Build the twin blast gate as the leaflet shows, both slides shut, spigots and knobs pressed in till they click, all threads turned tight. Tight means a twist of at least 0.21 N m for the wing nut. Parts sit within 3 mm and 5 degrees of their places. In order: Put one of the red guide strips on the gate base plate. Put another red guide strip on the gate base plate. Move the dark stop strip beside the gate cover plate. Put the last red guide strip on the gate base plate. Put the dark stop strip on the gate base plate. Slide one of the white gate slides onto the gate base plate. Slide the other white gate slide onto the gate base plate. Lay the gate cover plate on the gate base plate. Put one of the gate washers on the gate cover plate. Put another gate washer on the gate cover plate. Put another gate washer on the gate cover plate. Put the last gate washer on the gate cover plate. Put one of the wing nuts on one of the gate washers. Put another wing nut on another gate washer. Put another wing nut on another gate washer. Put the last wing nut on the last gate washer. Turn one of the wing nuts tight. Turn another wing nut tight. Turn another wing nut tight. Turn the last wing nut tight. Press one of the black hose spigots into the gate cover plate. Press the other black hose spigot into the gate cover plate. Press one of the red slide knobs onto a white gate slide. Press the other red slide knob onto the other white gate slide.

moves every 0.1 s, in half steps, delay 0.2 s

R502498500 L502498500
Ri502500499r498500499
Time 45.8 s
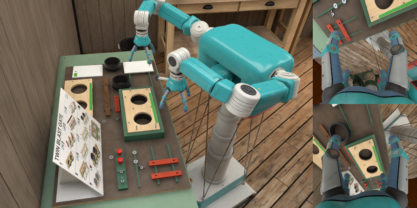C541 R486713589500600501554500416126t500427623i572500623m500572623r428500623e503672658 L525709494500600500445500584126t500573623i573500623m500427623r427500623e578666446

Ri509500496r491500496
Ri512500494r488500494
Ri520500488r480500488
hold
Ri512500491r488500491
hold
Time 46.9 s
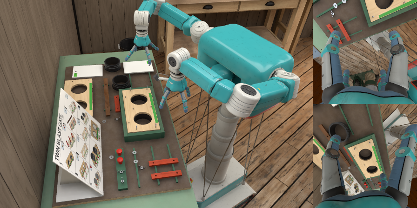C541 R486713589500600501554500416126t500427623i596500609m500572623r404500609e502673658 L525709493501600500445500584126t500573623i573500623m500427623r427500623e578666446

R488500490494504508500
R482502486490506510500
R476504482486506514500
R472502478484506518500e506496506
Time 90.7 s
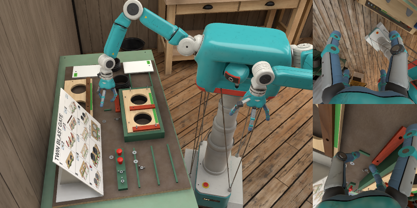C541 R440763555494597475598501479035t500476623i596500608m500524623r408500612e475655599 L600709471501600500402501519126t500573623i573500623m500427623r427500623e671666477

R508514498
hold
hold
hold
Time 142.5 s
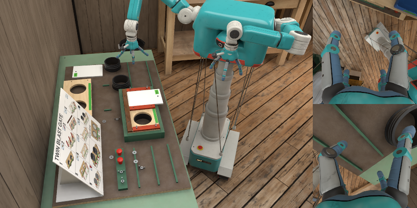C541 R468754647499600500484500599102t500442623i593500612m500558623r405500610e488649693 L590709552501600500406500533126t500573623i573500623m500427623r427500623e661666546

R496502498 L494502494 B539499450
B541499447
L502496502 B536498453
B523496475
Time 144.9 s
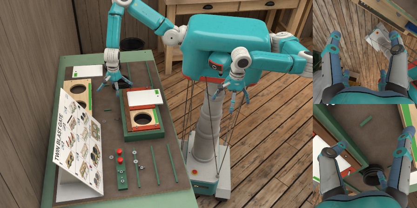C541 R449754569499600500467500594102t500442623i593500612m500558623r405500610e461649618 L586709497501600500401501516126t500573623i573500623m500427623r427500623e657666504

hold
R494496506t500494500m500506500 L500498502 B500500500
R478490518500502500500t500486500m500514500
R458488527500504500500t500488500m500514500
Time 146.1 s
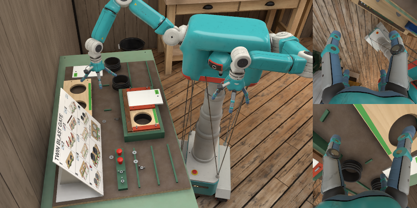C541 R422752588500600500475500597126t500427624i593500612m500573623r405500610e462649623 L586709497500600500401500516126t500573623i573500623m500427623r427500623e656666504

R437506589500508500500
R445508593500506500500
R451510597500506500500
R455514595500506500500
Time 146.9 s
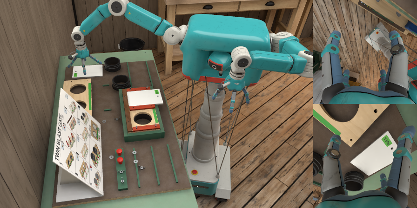C541 R397756626502600499485501599126t500427624i593500612m500573623r405500610e455662623 L586709497500600500401500516126t500573623i573500623m500427623r427500623e657666504

R489536538
R494536524500502502500 L498496502
R498528512
R498516504
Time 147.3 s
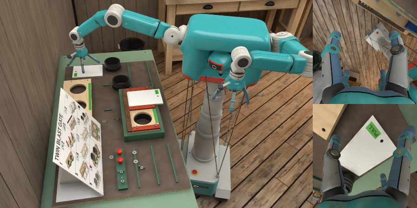C541 R392764639503600500487500599126t500427624i593500612m500573623r405500610e450674619 L586709497500600500401500516126t500573623i573500623m500427623r427500623e657666504

R500506502
hold
hold
R500498500
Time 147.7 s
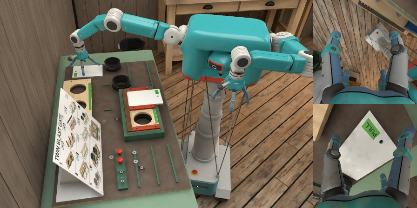C541 R391769640502600500488500599126t500427624i593500612m500573623r405500610e449678618 L586709497501600500401500516126t500573623i573500623m500427623r427500623e656666504

hold
hold
R500498498
hold
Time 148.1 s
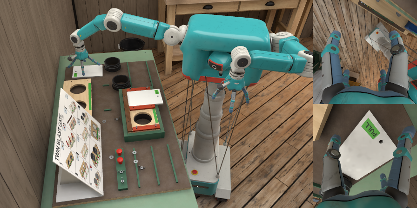C541 R391768640502600500488500599126t500427624i593500612m500573623r405500609e449678618 L586709497501600500401500516126t500573623i573500623m500427623r427500623e656666504

hold
hold
R500506502
R500514504498500500500
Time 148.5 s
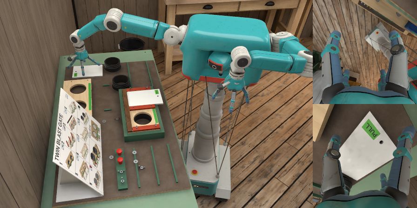C541 R391768640502600500488500599126t500427624i593500612m500573623r405500609e449678618 L586709497501600500401500516126t500573623i573500623m500427623r427500623e656666504

R502520504
R502520502
R500516500
R500514500
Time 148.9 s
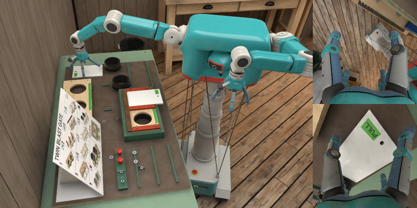C541 R391771640502600499488501599126t500427624i593500612m500573623r405500609e448681618 L586709497501600500401500516126t500573623i573500623m500427623r427500623e656666504

R500512500
R500508500
hold
hold
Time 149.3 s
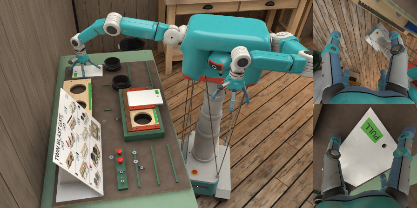C541 R391775640502600499488501599126t500427624i593500611m500573623r405500609e448684617 L586709497501600500401500516126t500573623i573500623m500427623r427500623e656666504

hold
R500500502t500500499
Rt500505499m500494500r499500499
R502502502t500505500
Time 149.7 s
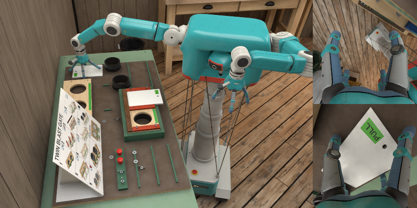C541 R391775640502600499488501599126t500427624i593500611m500573623r405500609e448684617 L586709497501600500401500516126t500573623i573500623m500427623r427500623e656666504

Rt500506500
Rt500505501m500494501
R500500500t500506501m500493501
Rm500493501
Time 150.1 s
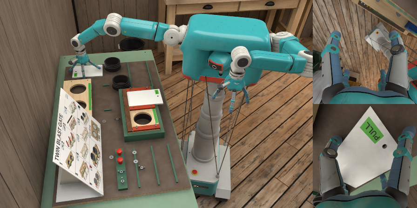C541 R391776640502600500488501599126t500430623i593500611m500569622r405500610e448685617 L586709497500600500401500516126t500573623i573500623m500427623r427500623e656666504

Rt500500501m500493501
Rt500506502m500489503
Rt500521503i501500499m500469503r501500501
Rt500535501i498500502m500451497r504500503 L500498500
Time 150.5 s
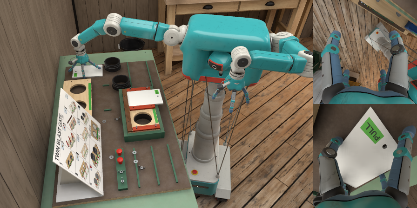C541 R391775640502600500488501599122t500432623i593500611m500567622r405500610e448685617 L586709497500600500401500516126t500573623i573500623m500427623r427500623e656666504

Rt500538500i496500503m500445494r506500505
Rt500538499i495500504m500445493r506500505
Ri495500503r505500504
Ri495500503r505500503
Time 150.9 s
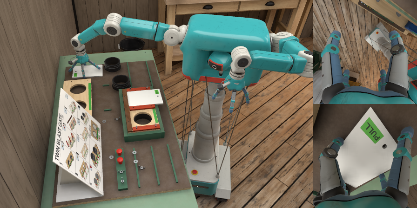C541 R391775640502600500488501599118t500434624i591500613m500565623r408500613e448685617 L586709497500600500401500516126t500573623i573500623m500427623r427500623e656666504

R502492500
R502476500i494500503r502500501
R502450500500498500500i494500503r505500503
R504426494500496500500
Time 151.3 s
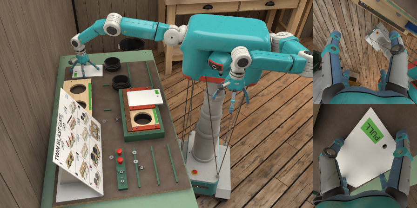C541 R391775640502600500488501599117t500435624i585500617m500565623r415500617e448684618 L586709497501600500401500516126t500573623i573500623m500427623r427500623e656666504

R512420474500486500500i494500503m500444492r505500503
R527426446500468500500
R537440423500454500500
R543452409500444500500
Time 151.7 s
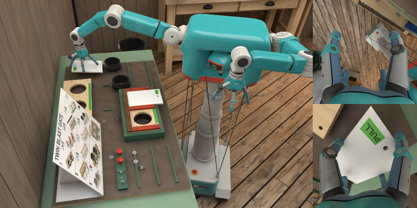C541 R393762637502600500483501599117t500435624i581500619m500565623r419500620e451671620 L586709497501600500401501516126t500573623i573500623m500427623r427500623e656666504

R545464405500442500500
R547472405500442498500
R551476403500440498500
R555480405500440500500
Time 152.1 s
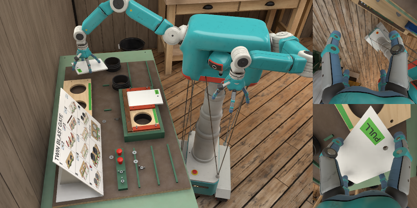C541 R402752619501600501448500585117t500435623i581500619m500565623r420500620e458655625 L586709497501600500401501516126t500573623i573500623m500427623r427500623e656666504

R555484407500440500500
R557486407500438498500
R561486409500438498500
R567488411500438500500
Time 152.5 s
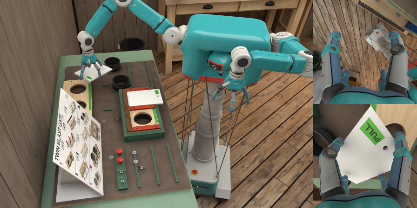C541 R414749598500600502415499553117t500435624i581500619m500565623r420500620e462650625 L586709497501600500401501516126t500573623i573500623m500427623r427500623e656666504

R571490413498438500500
R575492415498438498500
R575492419500438498500
R579492423500438500500
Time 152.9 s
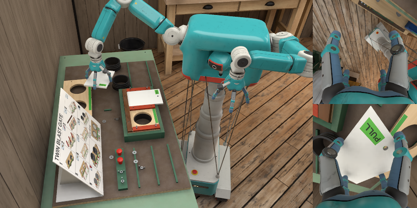C541 R428747578499600502400499509117t500435624i581500619m500565623r420500620e462649623 L586709497501600500401501516126t500573623i573500623m500427623r427500623e656666504

R585494425500438500500
R589496429500438498500
R591496433500438498500
R593496437498438500500
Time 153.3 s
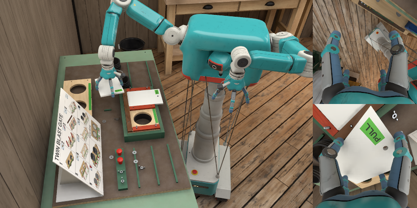C541 R445746562498600502407499463117t500435624i581500619m500565623r420500620e458654620 L586709497501600500401501516126t500573623i573500623m500427623r427500623e656666504

R597498441498438500500
R599498446500440500500
R599500448500440500500
R599500448500440500500
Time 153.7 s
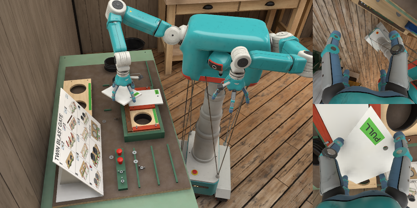C541 R466746548497600501434499425117t500435624i581500619m500565623r420500620e451666612 L586709497501600500401500516126t500573623i573500623m500427623r427500623e656666504

R601502452500440498500
R599504456500444500500
R589504463500450500500
R578504469500458500500
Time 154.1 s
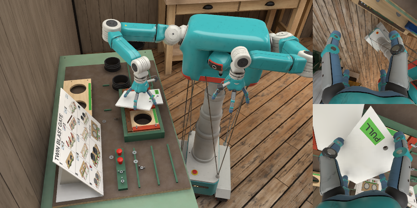C541 R487747537497600500474500404117t500435624i581500619m500565623r420500620e447685595 L586709497501600500401500516126t500573623i573500623m500427623r427500623e657666504

R564506475500466500500
R550510481500472500500
R534510489500480500500
R518510496498490500500
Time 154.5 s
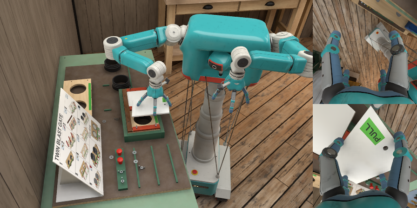C541 R504749530497600500506500400117t500435624i581500619m500565623r420500620e451698577 L586709497501600500401500516126t500573623i573500623m500427623r427500623e656666504

R508508500
hold
hold
hold
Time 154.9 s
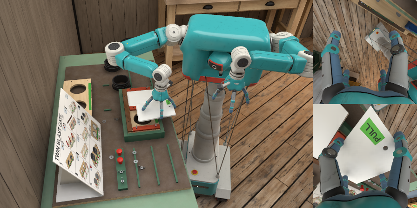C541 R509752528497600499516499401117t500435624i581500619m500565623r420500620e454701573 L586709497501600500401501516126t500573623i573500623m500427623r427500623e656666504

hold
hold
R502494504
R502494506
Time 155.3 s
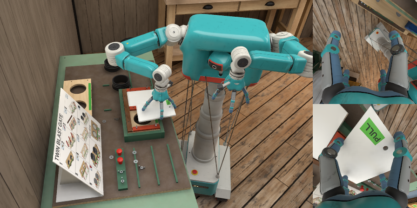C541 R509752528497600499515499401117t500435624i581500619m500565623r420500620e454701573 L586709497501600500401500516126t500573623i573500623m500427623r427500623e656666504

R500496504500498500500
hold
hold
R502502502
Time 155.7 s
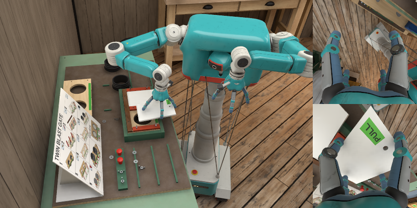C541 R509752528497600499516499401117t500435624i581500619m500565623r420500620e453701573 L586709497501600500401500516126t500573623i573500623m500427623r427500623e656666504

R502506502502500500500
R500510502
R500512502
R502512502
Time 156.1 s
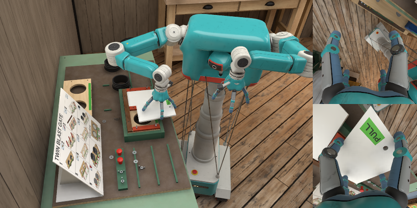C541 R509753528497600500516500401117t500435624i581500619m500565623r420500620e454702573 L586709497501600500401500516126t500573623i573500623m500427623r427500623e656666504

R502510502
R500508502
R500506502
R500502502
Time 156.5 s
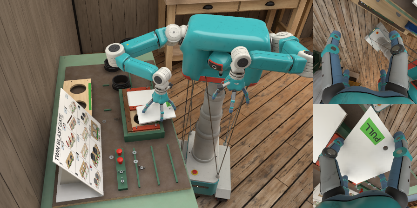C541 R509756528497600500516500401117t500435624i581500619m500565623r420500620e454703573 L586709497501600500401500516126t500573623i573500623m500427623r427500623e656666504

hold
hold
hold
R500500502
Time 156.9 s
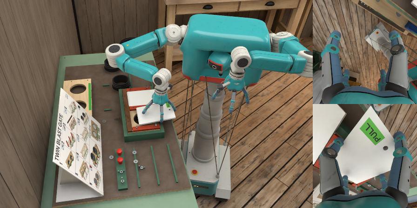C541 R509757528497600500516500401117t500435624i581500619m500565623r420500620e454704573 L586709497501600500401500516126t500573623i573500623m500427623r427500623e656666504

R500506502
R502508502
R502508502
R500506502500502502500
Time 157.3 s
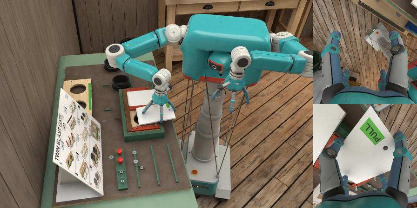C541 R509758528497600500516500401117t500435624i581500619m500565623r420500620e454705573 L586709497501600500401500516126t500573623i573500623m500427623r427500623e656666504

R500506502
R500506502498500504500
R502508502498500506500
R502508502500500506500
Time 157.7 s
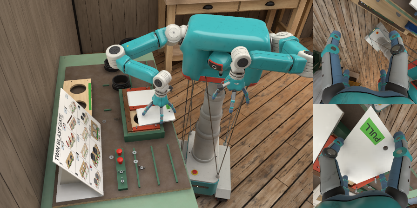C541 R509760528496600500515500401117t500435624i581500619m500565623r420500620e454706573 L586709497501600500401500516126t500573623i573500623m500427623r427500623e656666504

R502506502500500504500
R500506502
R500508502500500502500
hold
